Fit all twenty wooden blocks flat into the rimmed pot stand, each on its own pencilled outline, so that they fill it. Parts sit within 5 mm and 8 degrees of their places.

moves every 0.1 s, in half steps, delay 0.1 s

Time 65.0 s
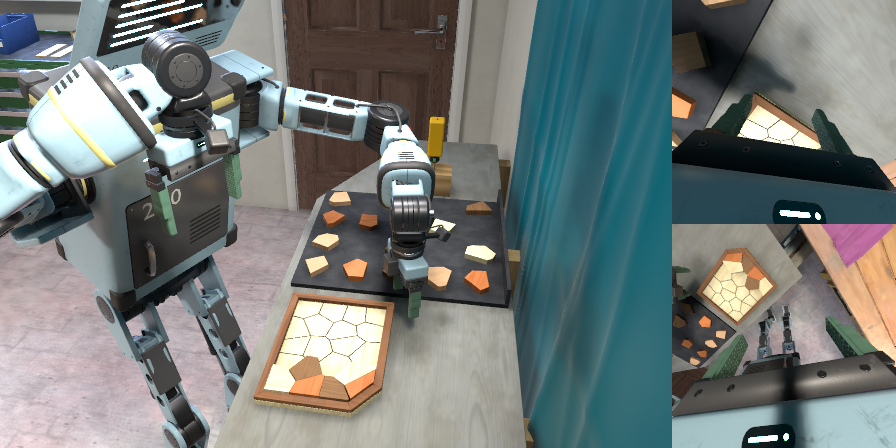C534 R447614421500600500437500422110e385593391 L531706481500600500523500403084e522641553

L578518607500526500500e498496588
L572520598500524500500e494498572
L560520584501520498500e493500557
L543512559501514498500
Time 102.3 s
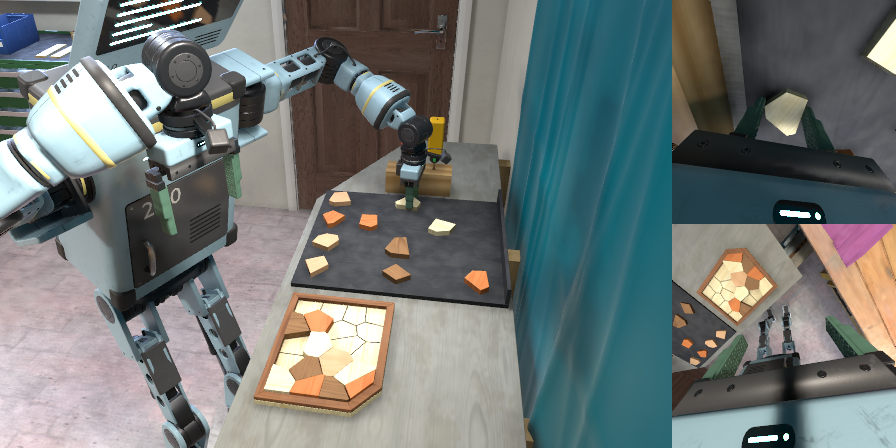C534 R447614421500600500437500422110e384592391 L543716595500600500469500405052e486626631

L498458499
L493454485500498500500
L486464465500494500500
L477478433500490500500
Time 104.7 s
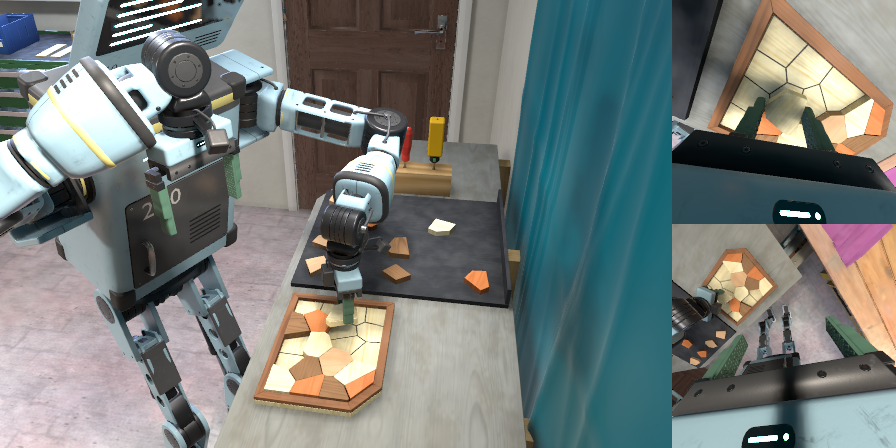C534 R447614421500600500437500422110e384593391 L497708472499600500520500402052e520642545

L500514497
hold
L500504500
L500502500500498500500
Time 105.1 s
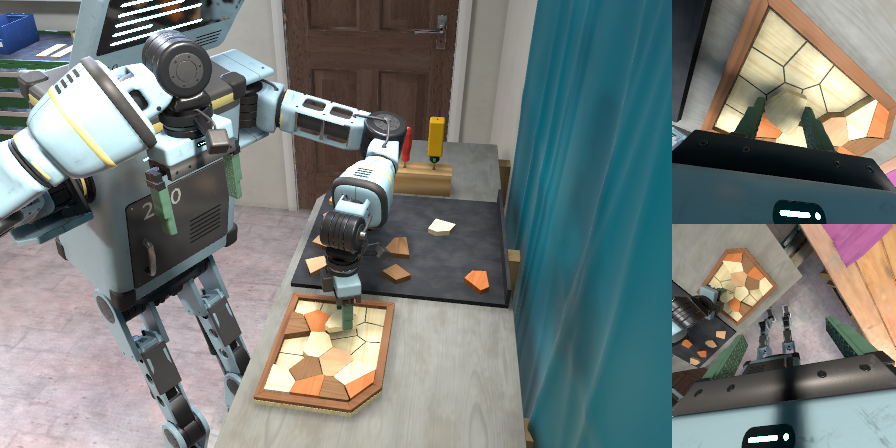C534 R447614421500600500437500422110e385593391 L497711472499600500520500402052e519643543

hold
hold
L502502501
L503506502503500500500
L503510502
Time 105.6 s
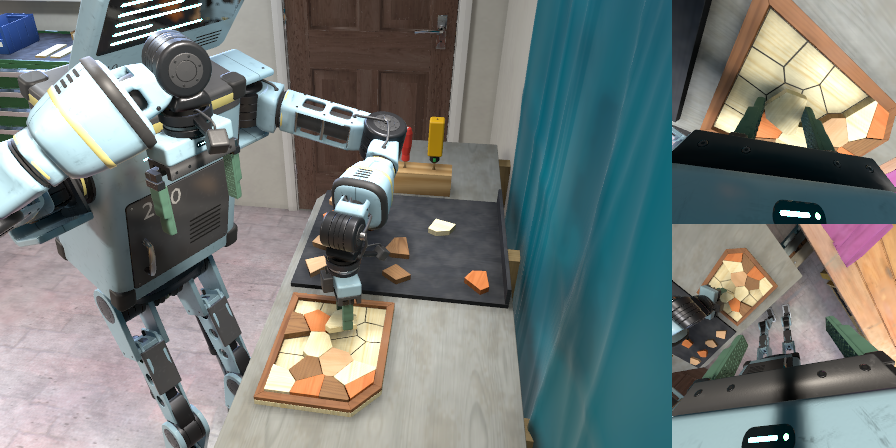C534 R447614421500600500437500422110e384593391 L497711472499600500521500402052e519644543

L502514501501500498500
L500516500
L500518500
L497514500
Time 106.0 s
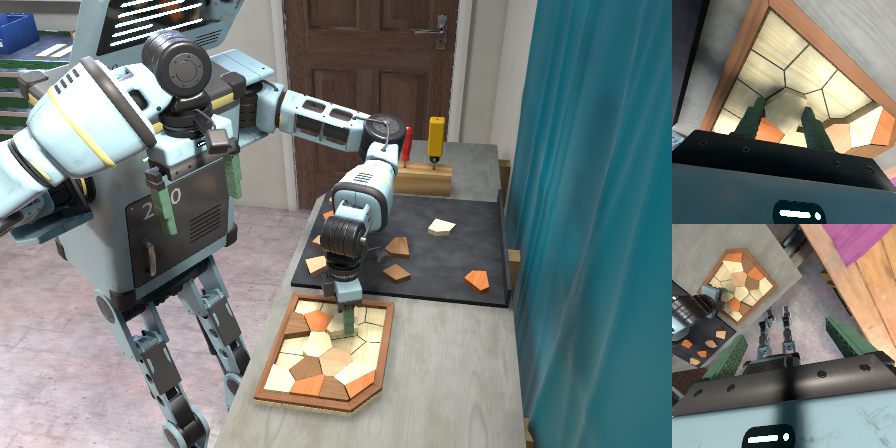C534 R447614421500600500437500422110e385593391 L497714472500600501521501402052e519645543

L497508500
L497504500
hold
hold
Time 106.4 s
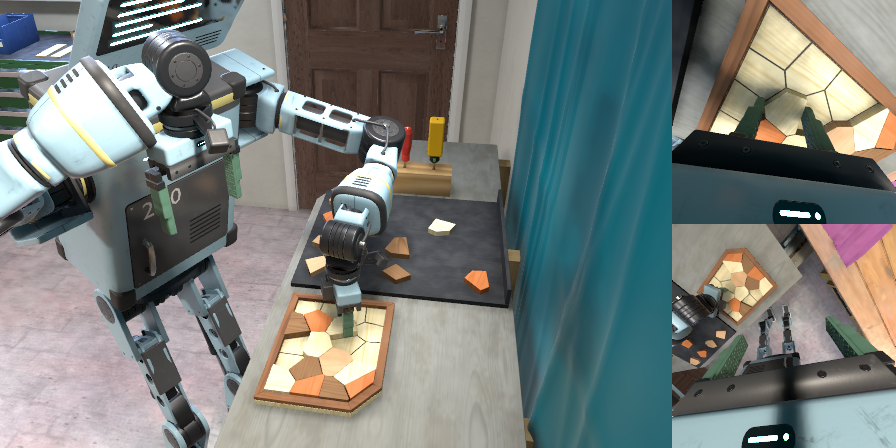C534 R447614421500600500437500422110e384593391 L497716472500600501521501402052e518646543

L500502500500500500510
L500502500500500500506
hold
hold
L500496500
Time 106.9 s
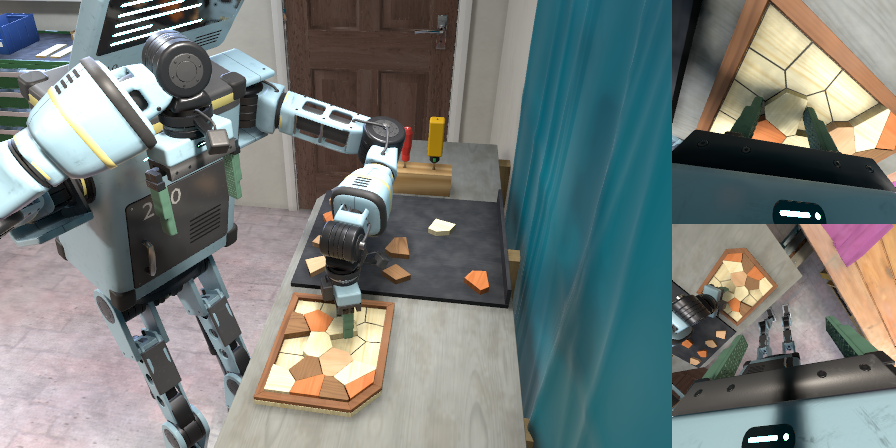C534 R447615421500600500437500422110e385593391 L497716472500600501521501402058e518646543

L500478500
L502458501500502500500
L514454508500512500500
L533464516500526500507
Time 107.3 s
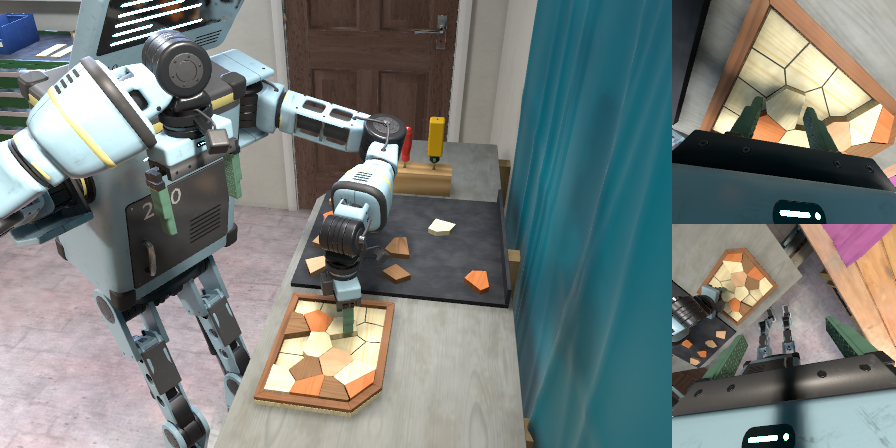C534 R447614421500600500437500422110e384593391 L497712472500600501521501402058e519644543

L562478528500546500500e513472539
L588494539502564501500e514476552
L603500548502572501500e509482559
L607500551500574500500
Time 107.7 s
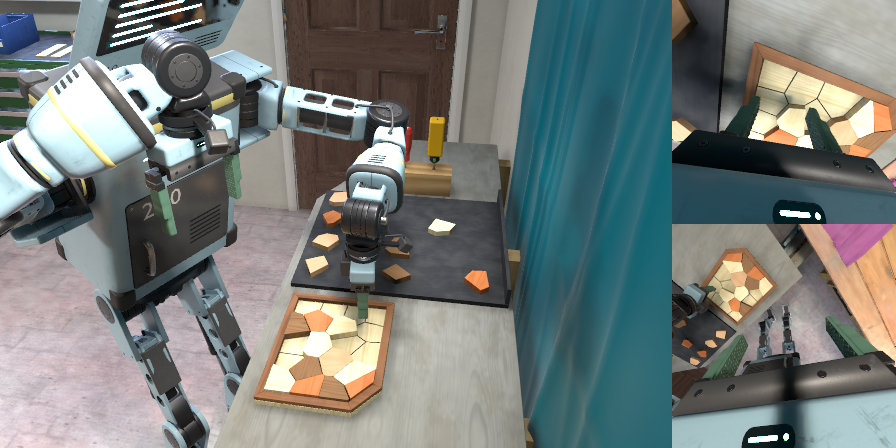C534 R447615421500600500437500422110e385593391 L510706478500600501487501401065e522639552

L608498549500574500500
L607502551502574501500
L605502550500574500500
L603504548501572498500
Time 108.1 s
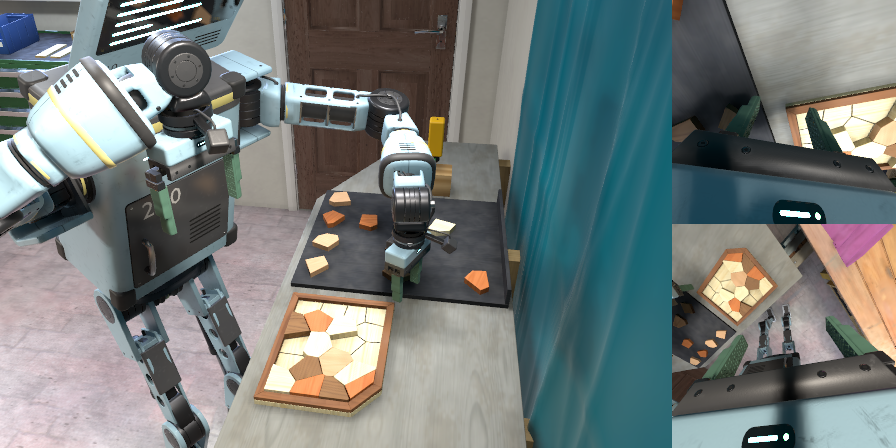C534 R447615421500600500437500422110e384593391 L533706489499600501437500423065e522637563

L603510548501572498500e501496513
L600514546500570500500e501498506
L600518546500568500500e500506497
L589518541501562498500e498510489
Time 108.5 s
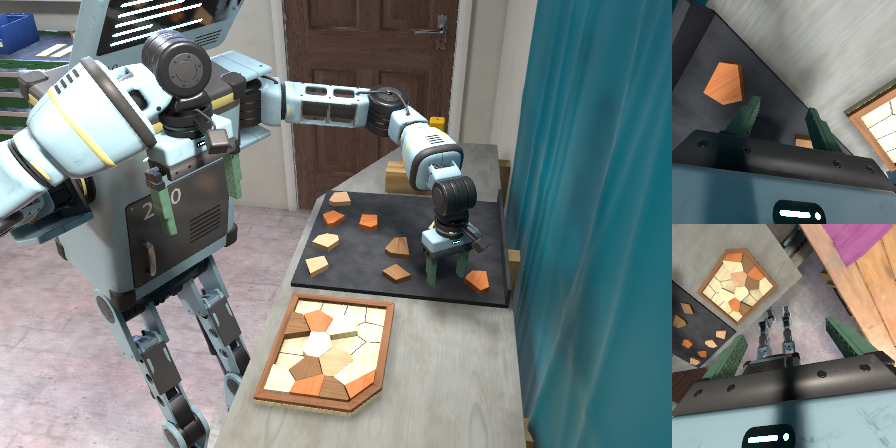C534 R447615421500600500437500422110e385593391 L556708500499600500406500466065e522636566

L574514534501554498500e497510483
L548510523500536500500e498506486
L525506511501518498500
L508504503500508497500
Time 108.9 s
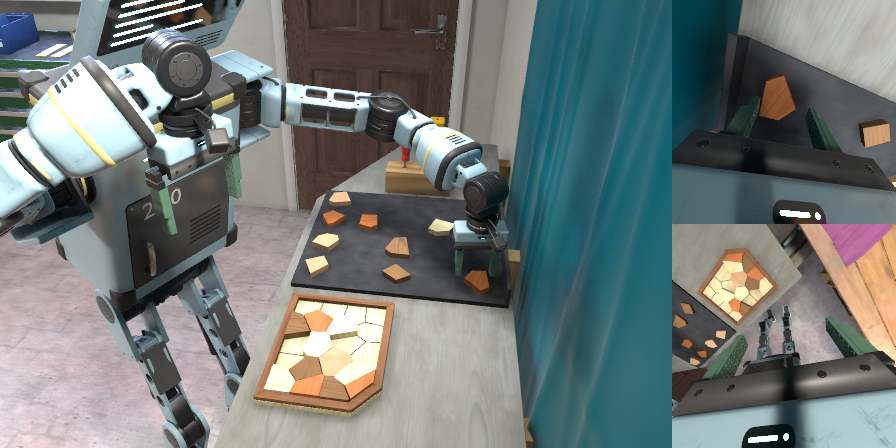C534 R447614421500600500437500422110e385593391 L572712508499600500400499504065e522638563

hold
L500500500500500500500
hold
hold
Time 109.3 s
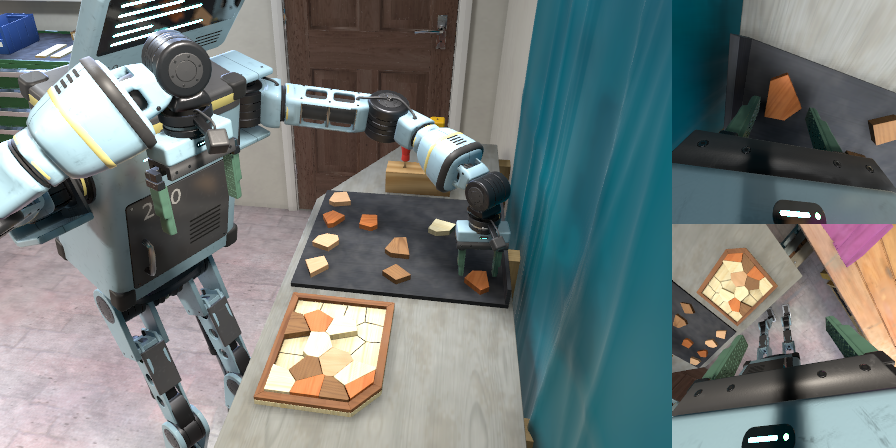C534 R447614421500600500437500422110e385593391 L573712509500600500400500508065e522638563

L500500500
L500502500
L499510502
L497520500499500502500
L498520499
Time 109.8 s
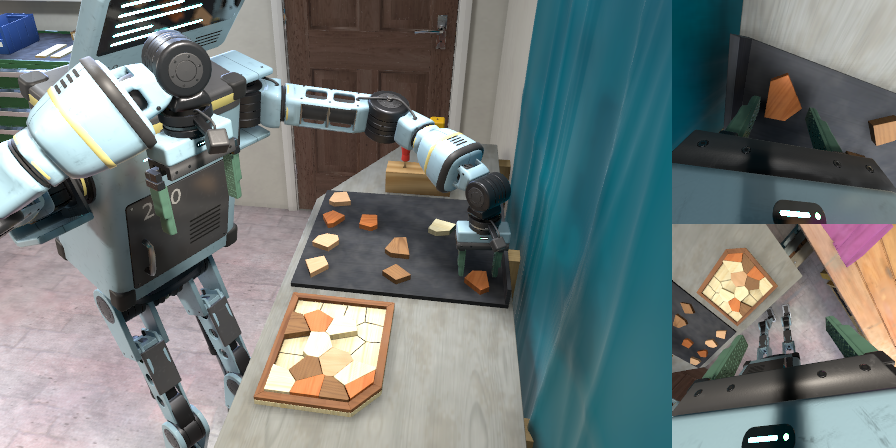C534 R447614421500600500437500422110e385593391 L573713509500600500400500508065e522639563

L498516499
hold
L500502500
L501500498498500499482
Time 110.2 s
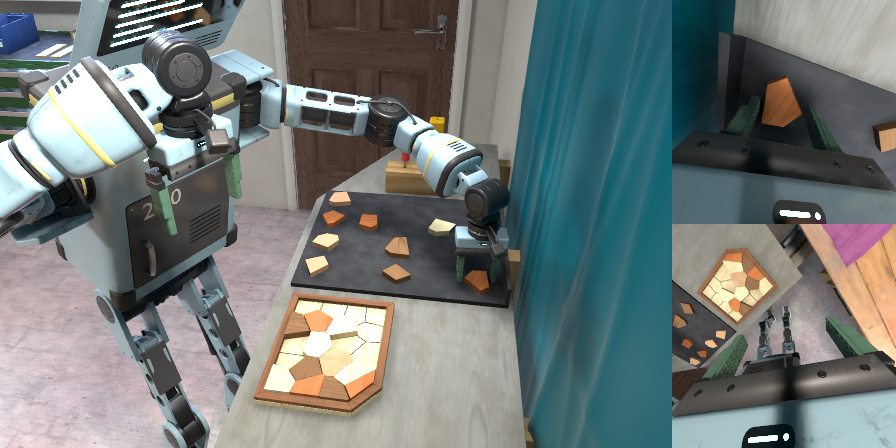C534 R447614421500600500437500422110e385593391 L572716509499600499400499508065e522641562

hold
hold
hold
hold
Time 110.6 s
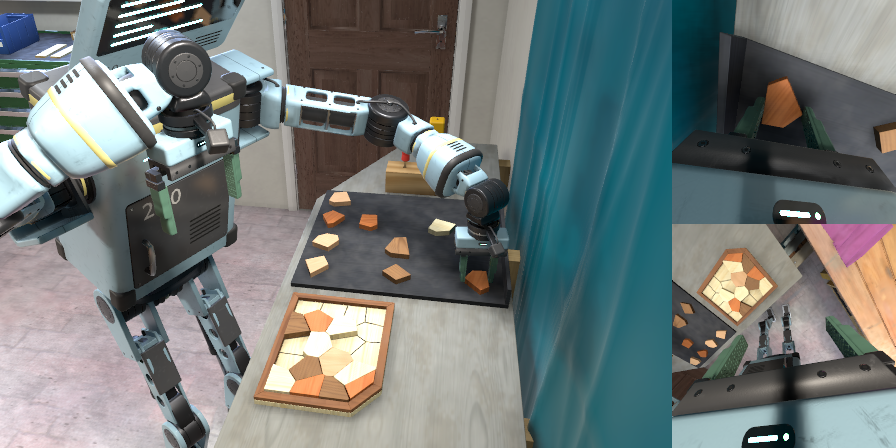C534 R447614421500600500437500422110e385593391 L572716508500600499400500508052e522641562

hold
L500476500
L498456499500498500500
L489450495500490500500
L475460484500478503500
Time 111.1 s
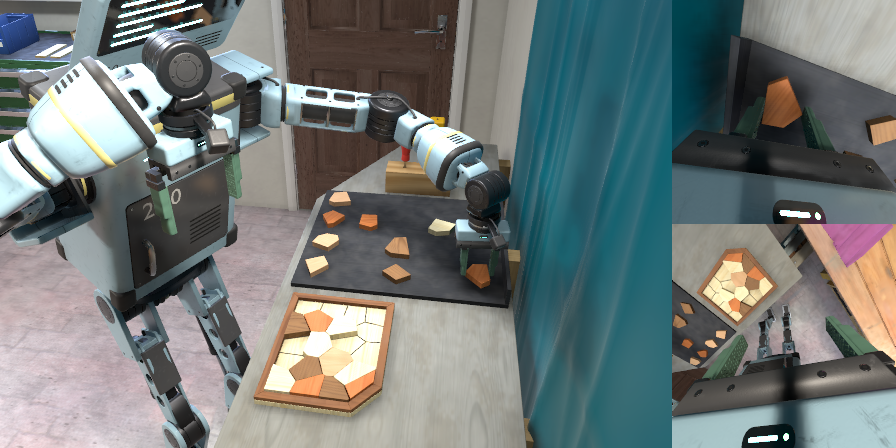C534 R447614421500600500437500422110e385593391 L572710508500600499400500506052e522639564

L449476465500460503500
L428492450502444501500e500490497
L412500441502436501500e501492488
L405500437500432500500e501498481
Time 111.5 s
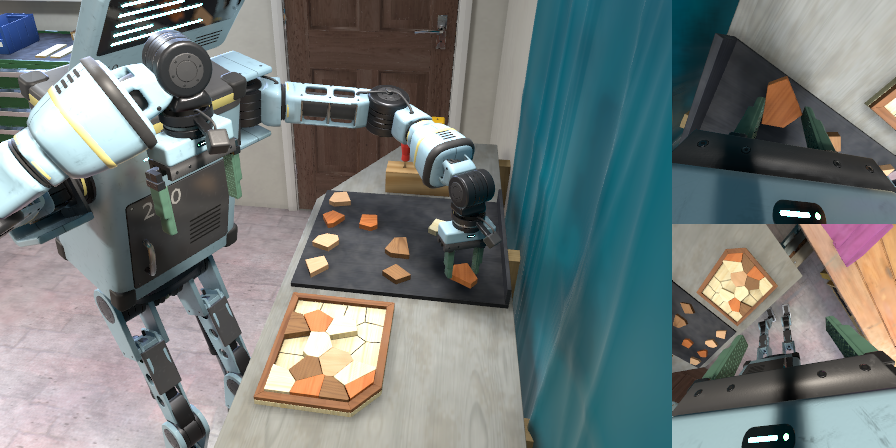C534 R447614421500600500437500422110e385593391 L560706499500600499404500472052e522636565

L400502434502430501500e500504473
L404498435500430500500e500502463
L401500435500430500500e498504456
L401500435500430500500e495506449
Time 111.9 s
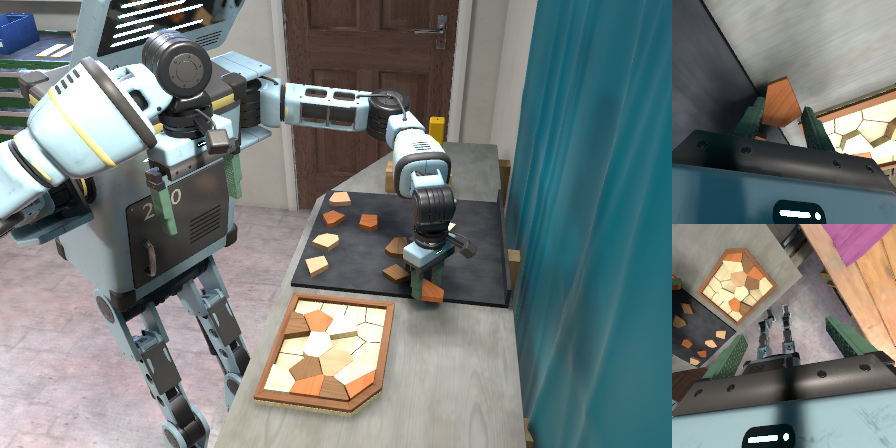C534 R447615421500600500437500422110e385593391 L538706485500600501431500428052e523636559

L401500432500430503500e491508441
L404500435502430501500e489508437
L401498435500430500500e485508432
L405502437500432500500e482510433
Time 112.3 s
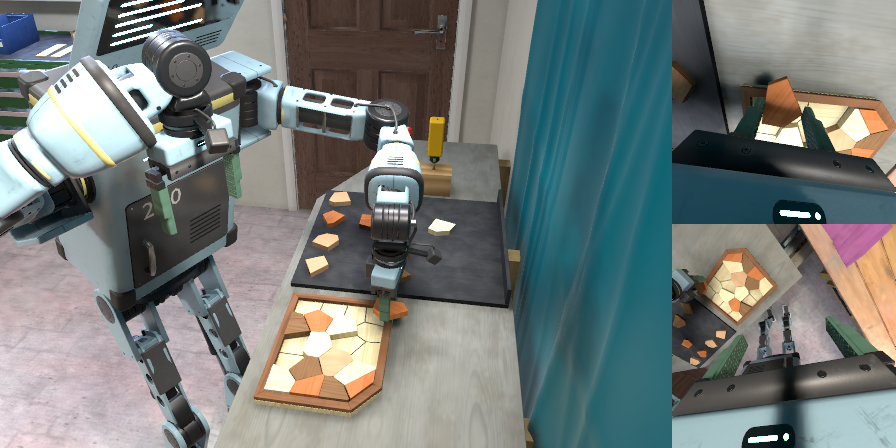C534 R447614421500600500437500422110e385593391 L516706470499600502477501403052e521637546

L419502445500442500500
L433508456500454500500
L460512473500470500500
L481516489500484500500
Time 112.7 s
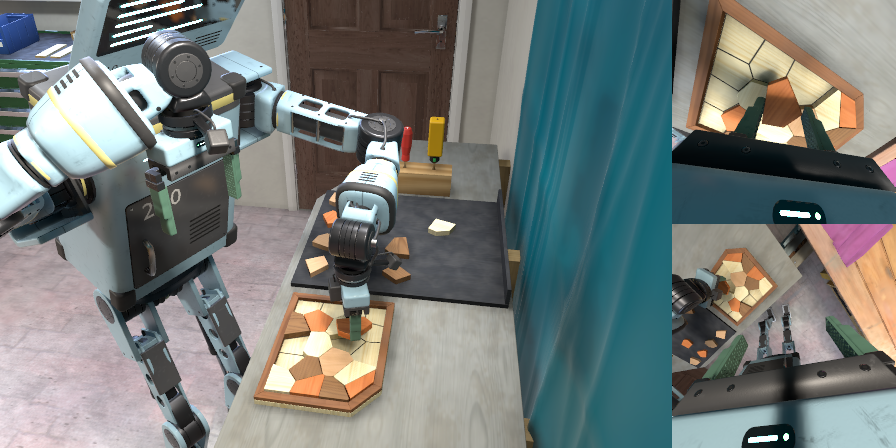C534 R447614421500600500437500422110e385593391 L500707459499600502517502401052e517640532

L492516497
L498512499
L500508500
hold
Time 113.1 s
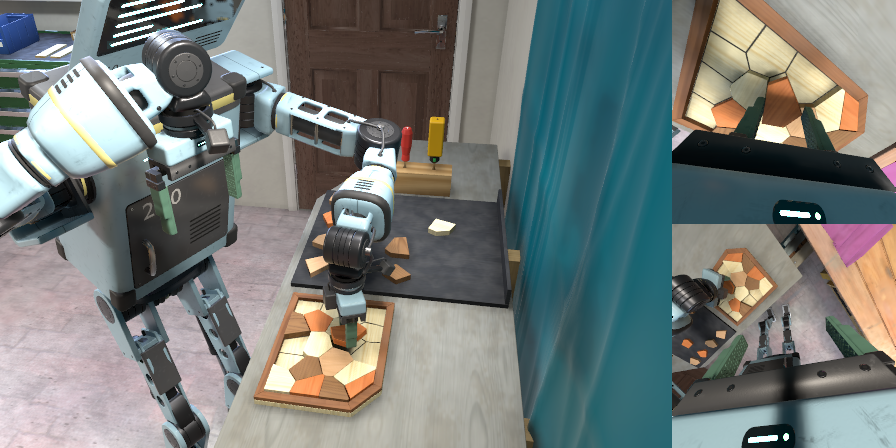C534 R447614421500600500437500422110e385593391 L498710458499600502521502402052e515642530

hold
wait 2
L503506500
L502512501
L502514501
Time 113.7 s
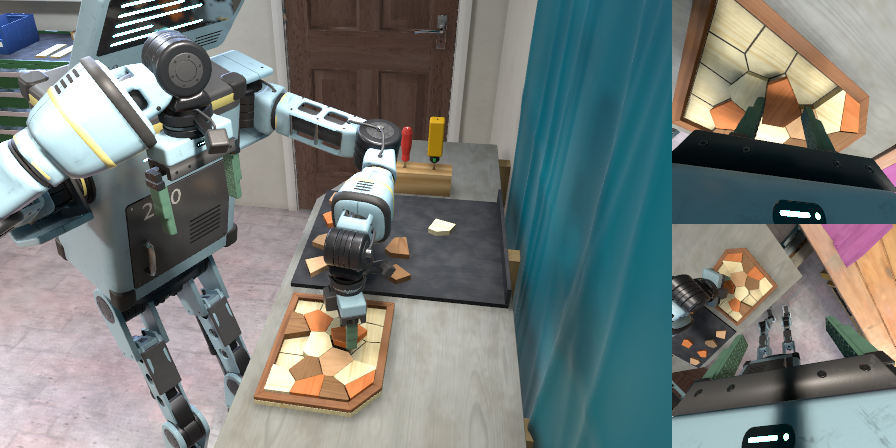C534 R447614421500600500437500422110e385593391 L499711458499600502521502402052e515642530

L500512500
L500514500
L499514502
L496508502
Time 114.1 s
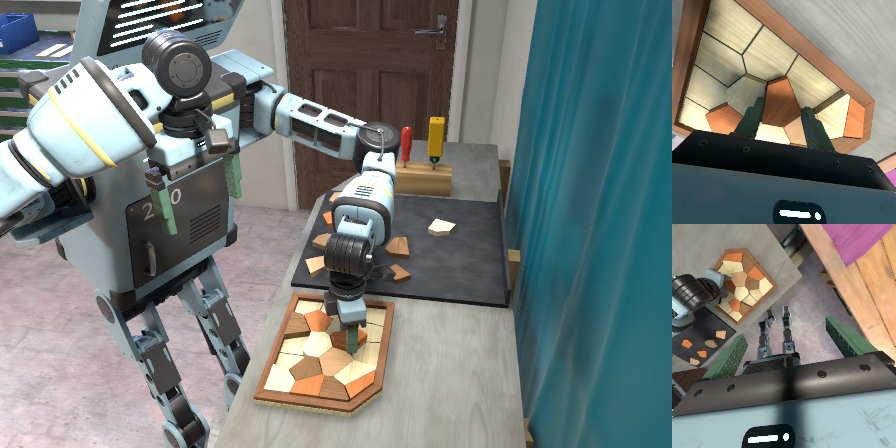C534 R447614421500600500437500422110e385593391 L499715458499600502521502402052e515644530

L494502501
L496500502
hold
hold
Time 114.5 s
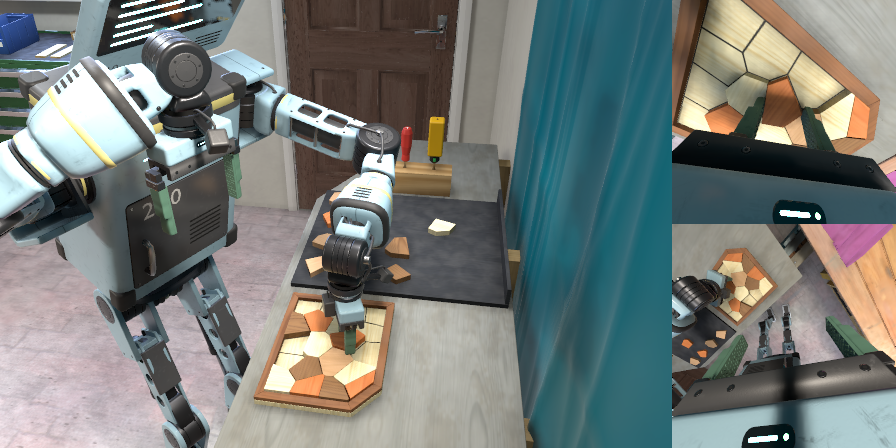C534 R447614421500600500437500422110e385593391 L498715459499600502521502402052e515645530

hold
L500500500500500500510
L500500500500500500506
hold
hold
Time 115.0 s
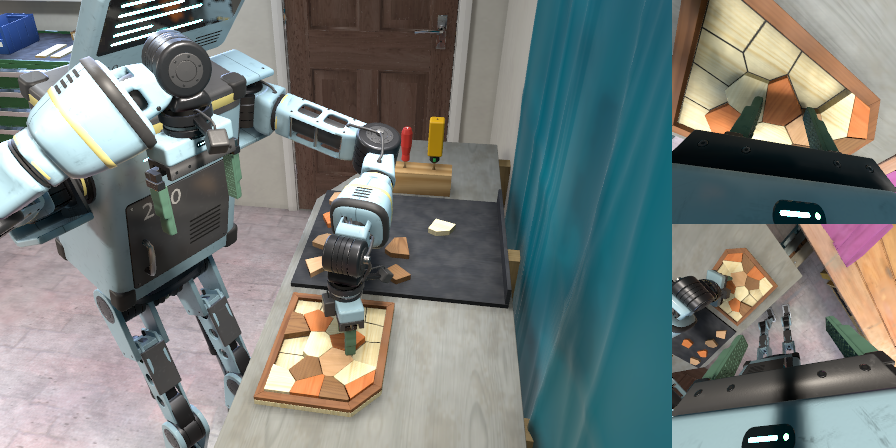C534 R447614421500600500437500422110e385593391 L498715459499600502521502402058e515645530

L500490500
L500470500
L504456508500504500500e508470509
L509460522500516500500
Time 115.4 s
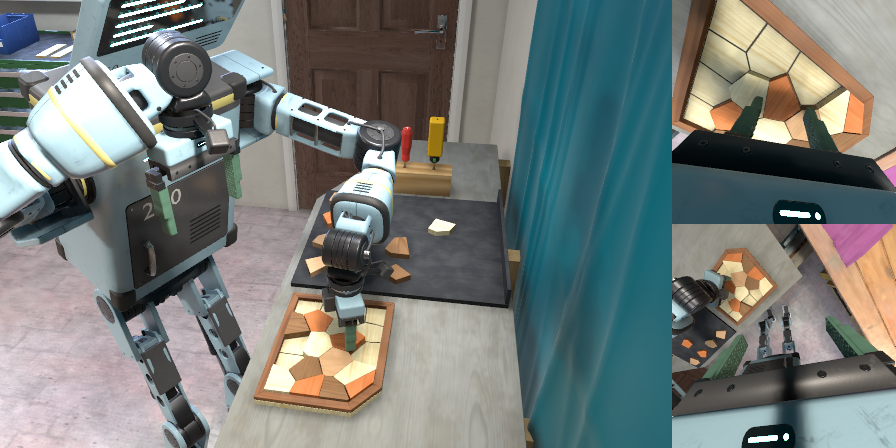C534 R447614421500600500437500422110e385593391 L498710459499600502521502402058e515643531

L520472547500534500512
L531488580500554500500
L542496605499568502500
L546500616499572502500
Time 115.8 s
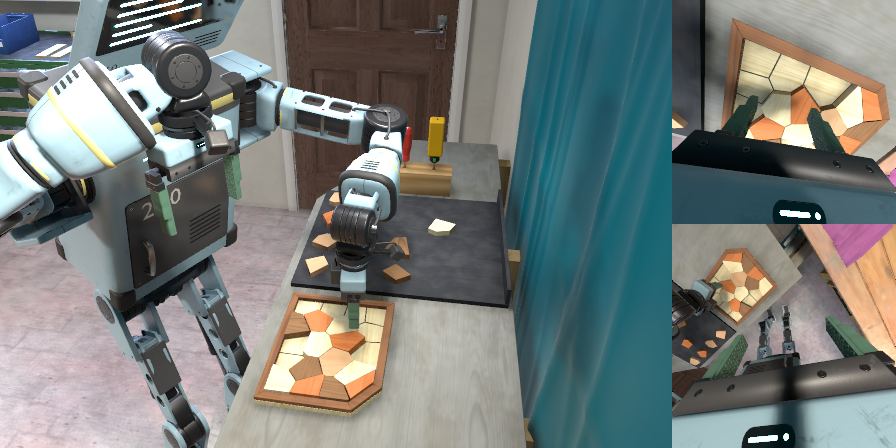C534 R447615420500600500437500422110e384593391 L503705472500600501489501401070e520638542

L549500623500576500500e511480627
L549500623500576500500e501478627
L549502625500576500500e490482629
L548508624502578501500e478488625
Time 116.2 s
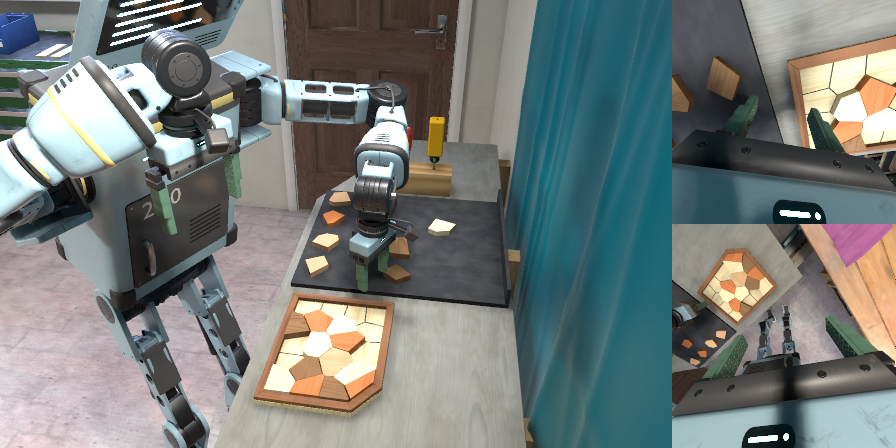C534 R447615421500600500437500422110e384592391 L513705499500600500437500423070e522634570

L549512623500578500500e467490620
L547522621500576500500e460494609
L543528614500570500500e459496594
L537522594500560500500
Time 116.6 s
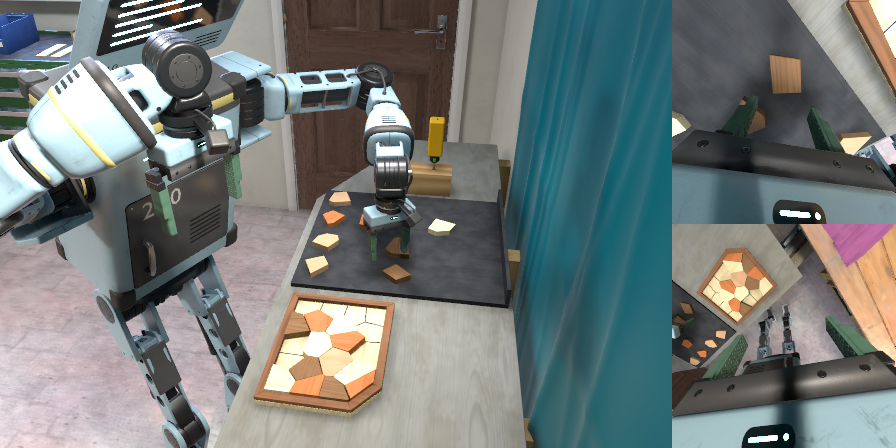C534 R447615421500600500437500422110e385593391 L524709527499600499405499470070e515633596

L528516567500542500500
L516510539500524500500
L507504515501510498500
L502502504501504498500
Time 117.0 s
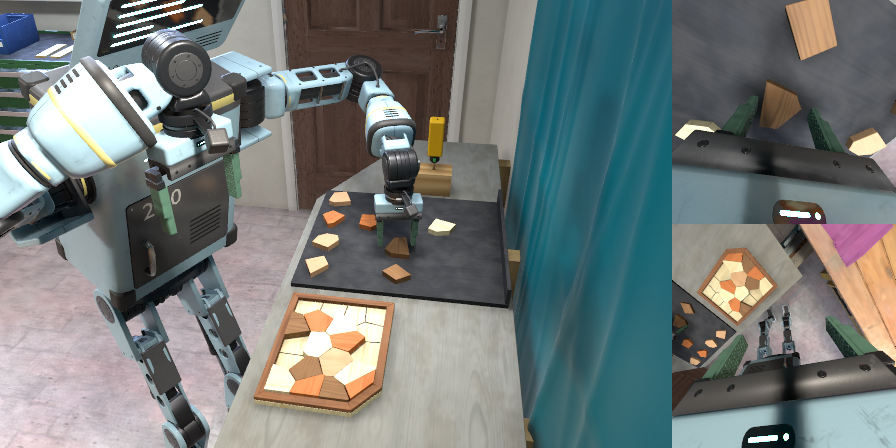C534 R447614421500600500437500422110e385593391 L529712539499600498400499497070e509632608

hold
hold
hold
L500508500
L500518500501500498500
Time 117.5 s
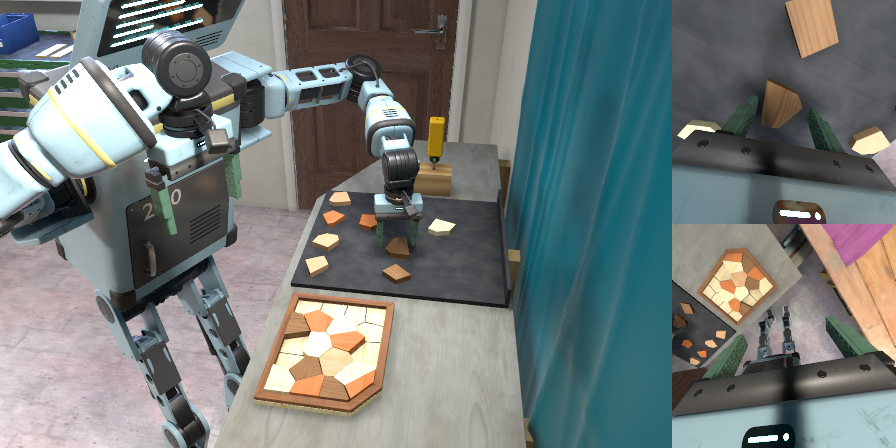C534 R447614421500600500437500422110e385593391 L529712539500600499400500498070e508632609

L500520500
L500516500
hold
L500502500
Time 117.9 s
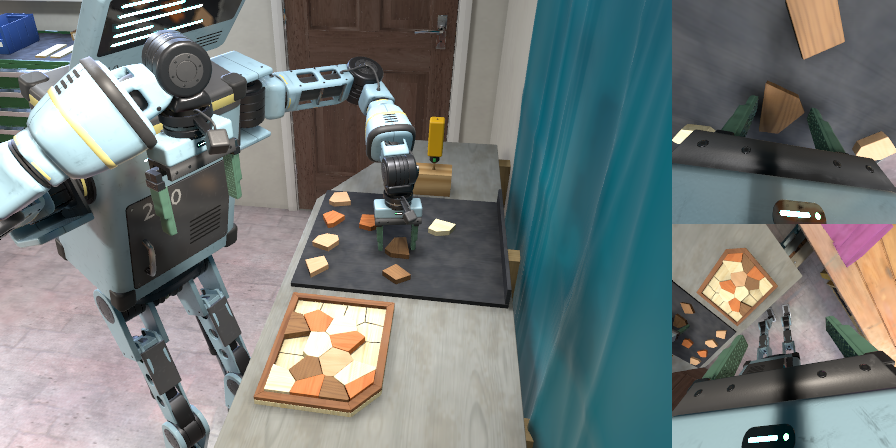C534 R447614421500600500437500422110e385593391 L529716539500600499400500498070e509633608

L500500500500502500483
hold
hold
hold
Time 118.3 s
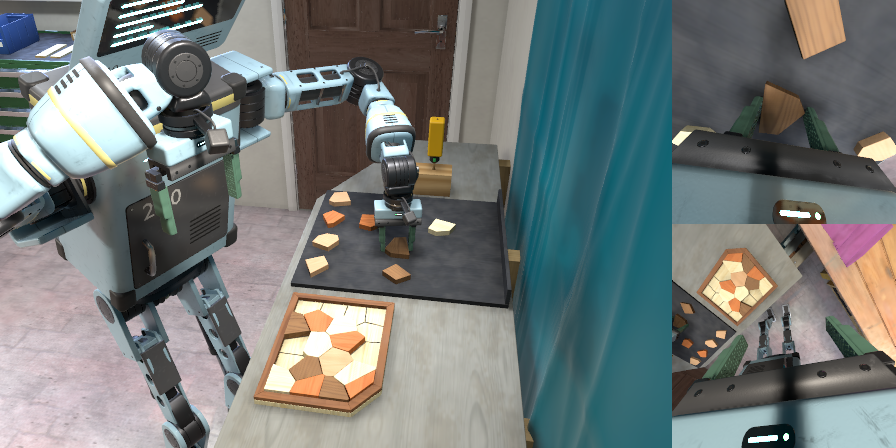C534 R447614421500600500437500422110e385593391 L529716539500600499400500499058e509633608

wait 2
L500476500
L500454497
L495450486
L491460468502502501500
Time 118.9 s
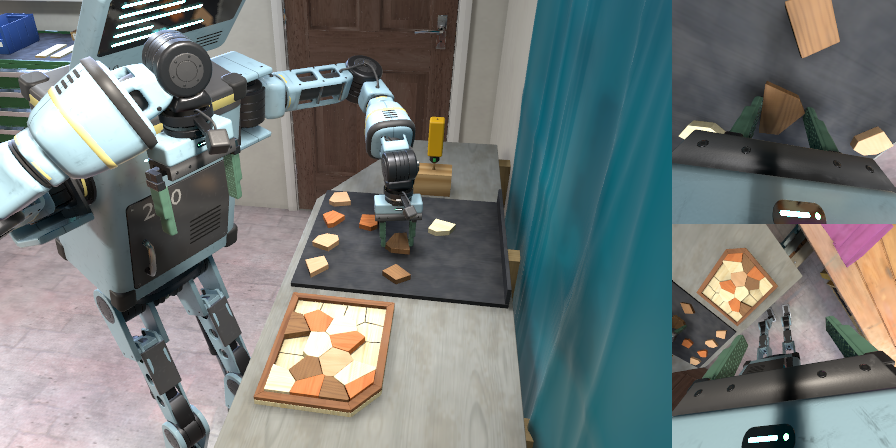C534 R447614421500600500437500422110e385593391 L529710539500600499400500499058e508631609

L485476439502504501500
L478492412500506500500e541500424
L474500394501506498500
L471498387501508498500
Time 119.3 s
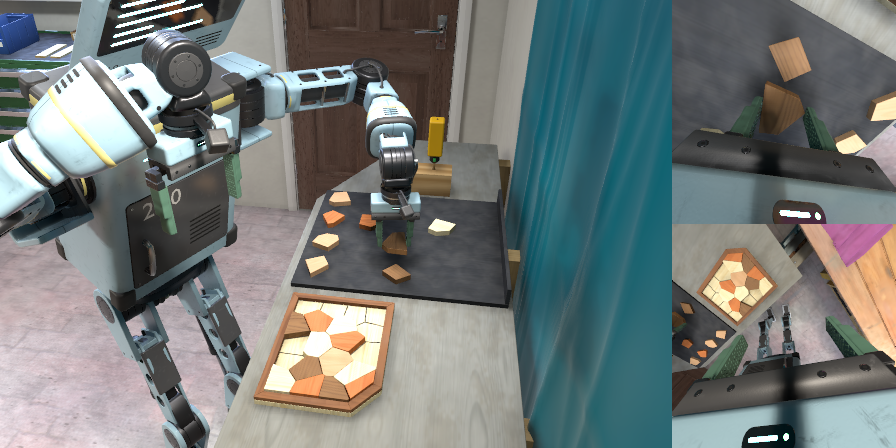C534 R447614421500600500437500422110e385593391 L525706527500600500400500501058e514631599

L468500385500508500500
L468500382500508500500
L468500385500506500500e516504383
L470500386498506499500e508502384
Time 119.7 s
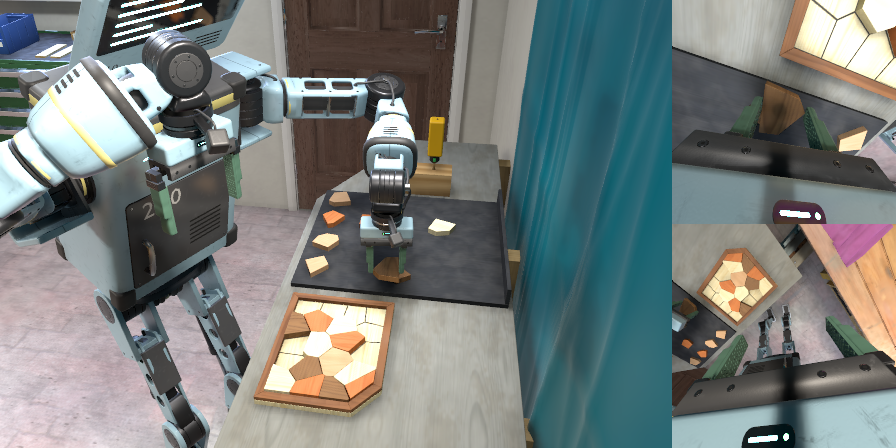C534 R447614421500600500437500422110e385593391 L519706501500600501400500507058e522634574

L471498384498508499500e498504384
L468500385500508500500e489508383
L470498386500508500500e480506386
L470502389500508500500e472508390
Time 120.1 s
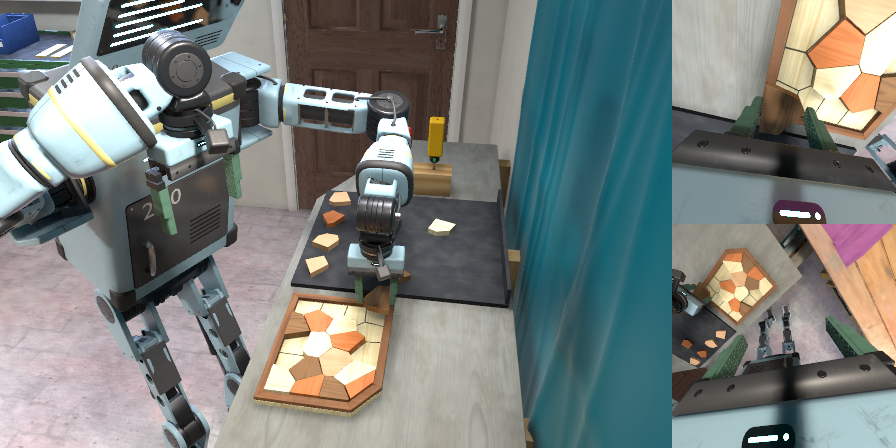C534 R447614421500600500437500422110e385593391 L513705475500600501401500513058e522634548

L473502401498506499500
L478506425498504499500
L487510453
L495514476498502499500
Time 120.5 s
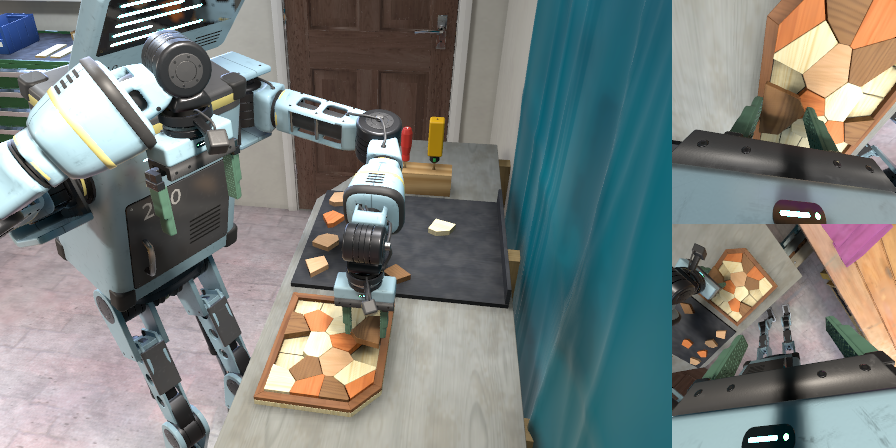C534 R447614420500600500437500422110e385593391 L507706454500600502401500517058e515636527

L500516493
L501514498500500500500
L500508500
L500504500
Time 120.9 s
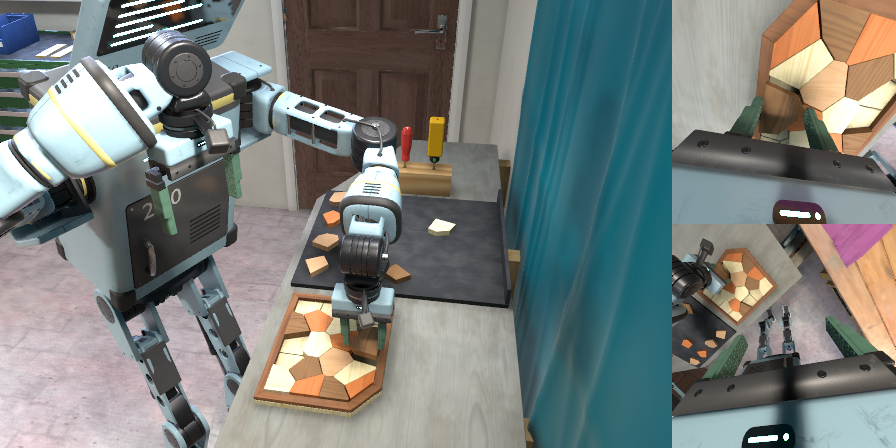C534 R447614421500600500437500422110e385593391 L506709451501600501402501518058e513639524

hold
hold
hold
L500506500499500502500
L500514497
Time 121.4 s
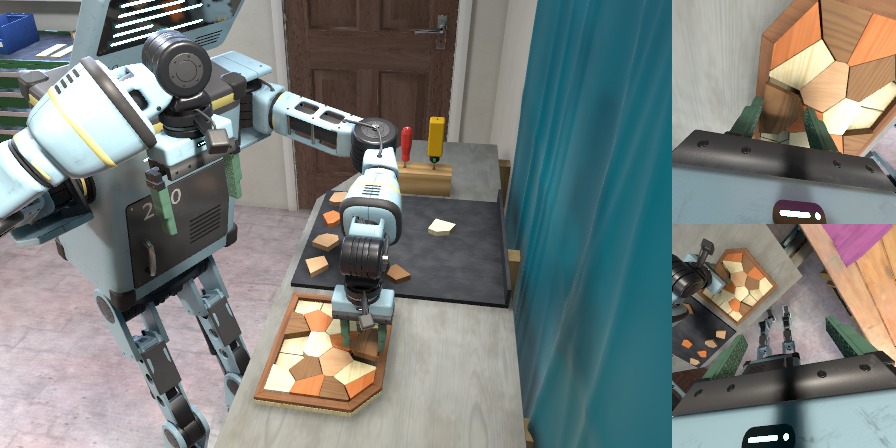C534 R447614421500600500437500422110e385593391 L506710451501600501402500518058e513639524

L500516497499502502500
L498512499
L497506500
L496504502
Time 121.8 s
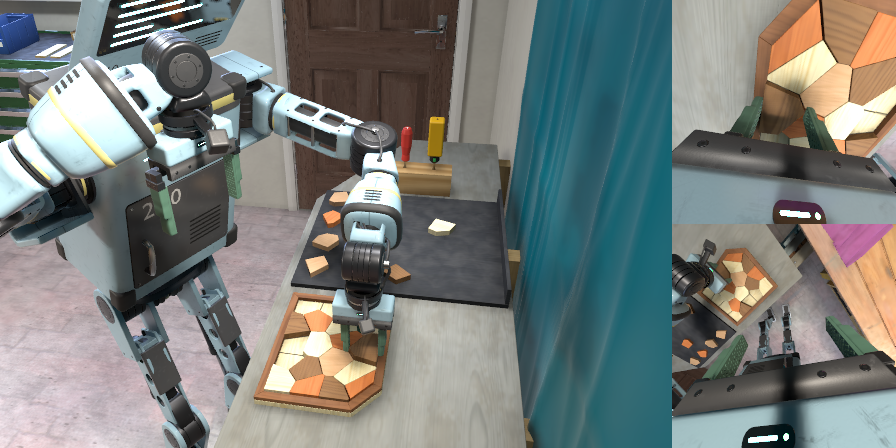C534 R447614421500600500437500422110e385593391 L506713451500600501402500519058e513641524

L497508500
L500510500
L501508498
hold
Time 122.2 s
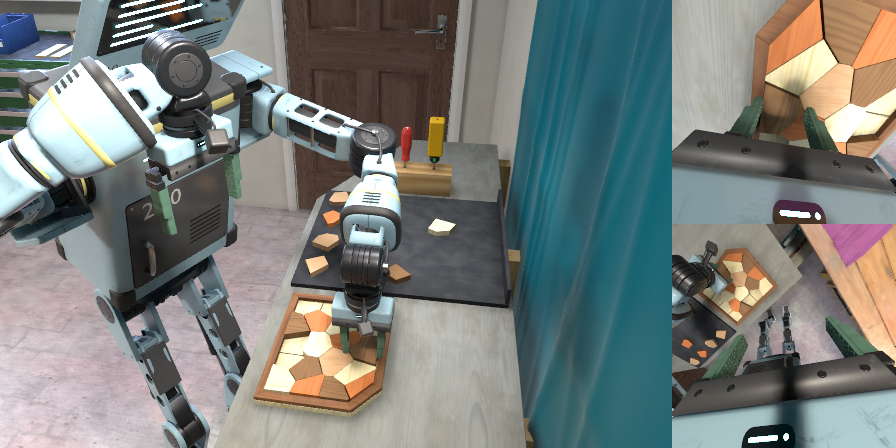C534 R447614421500600500437500422110e385593391 L506715451500600501402499519058e513642524

hold
hold
L500500500500500500510
L502500501500500500506
hold
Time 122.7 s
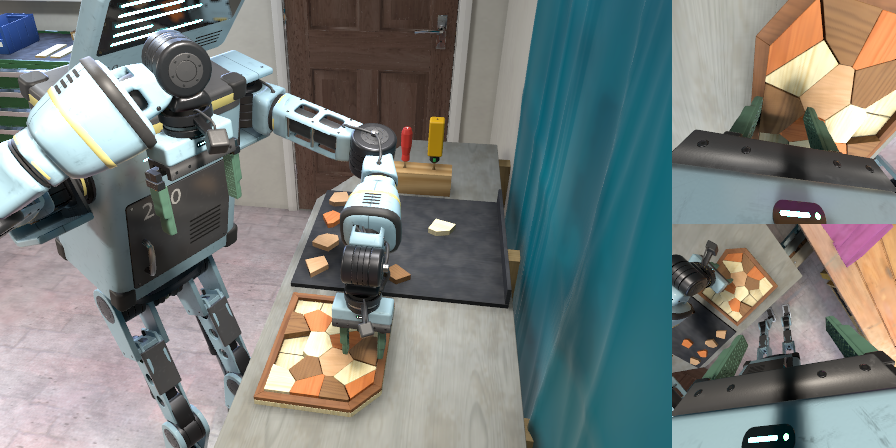C534 R447614421500600500437500422110e385593391 L506715450500600500402499519066e512642524

L500502500
L500490500
L500470500
L501456508
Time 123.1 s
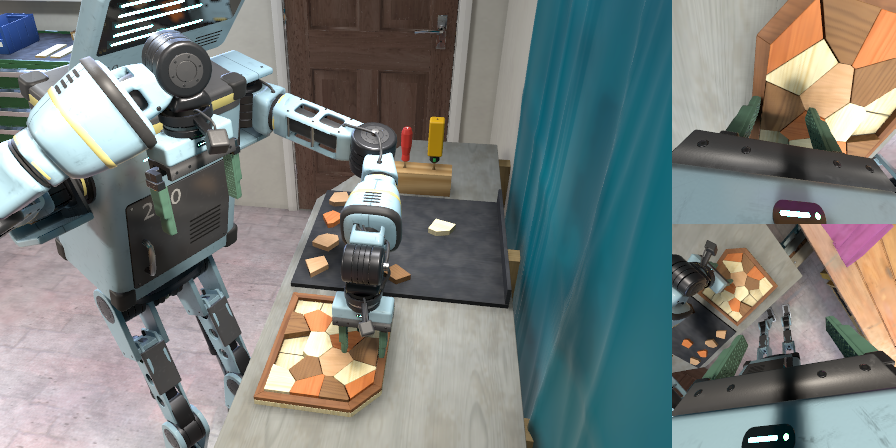C534 R447615421500600500437500422110e385593391 L506713451500600501402499519064e513642524

L501458523500502500500e515470523
L505472551500508500500e525474548
L506486584500512500500e532484578
L506498611500516500500e534492602
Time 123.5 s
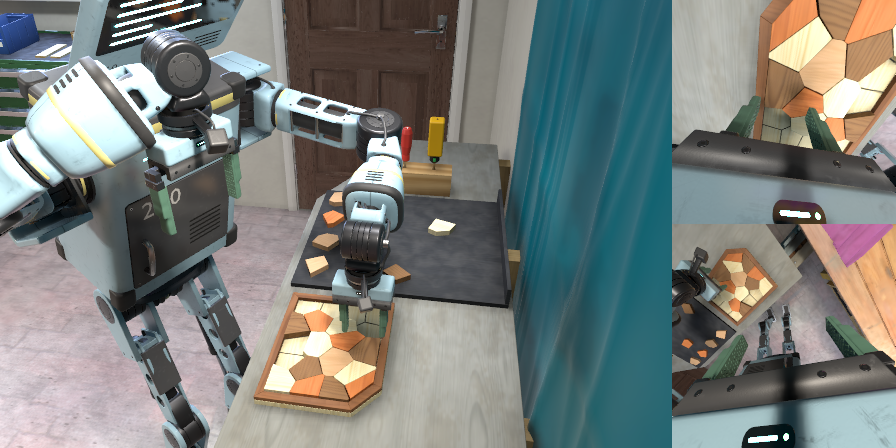C534 R447614421500600500437500422110e384593391 L507706459500600500403500523064e516636530

L508500625500518500500e528490617
L509500630502518501500e521492624
L509498630502516501500e511490627
L507502632502516501500e499492630
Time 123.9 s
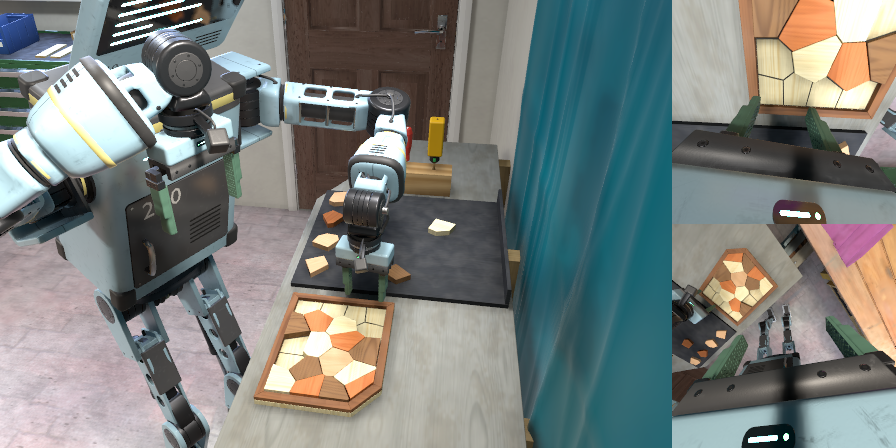C534 R447615421500600500437500422110e384593391 L508705486500600500406500535064e522634556

L507500632500518500500e485490633
L507500632500518500500
L509502633502518501500
L509504630502518501500
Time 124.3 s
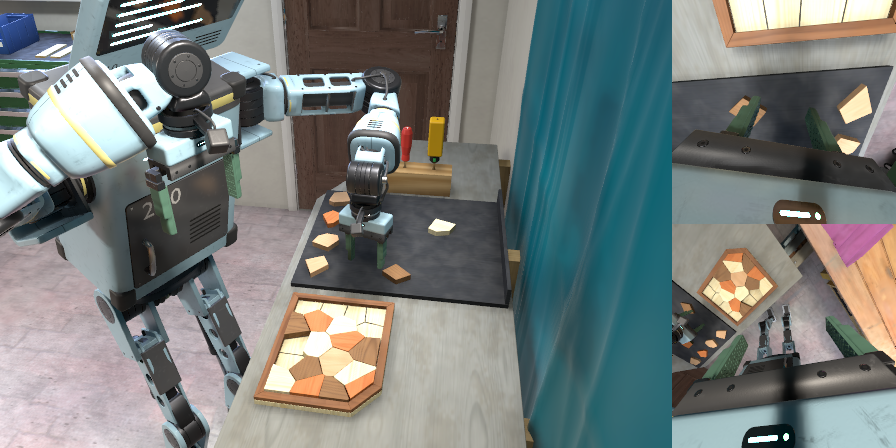C534 R447614421500600500437500422110e384593391 L509705516500600499412501547064e519632586

L509506630503518500500
L507510632503518500500
L506518631500516500500
L507520619500514500500
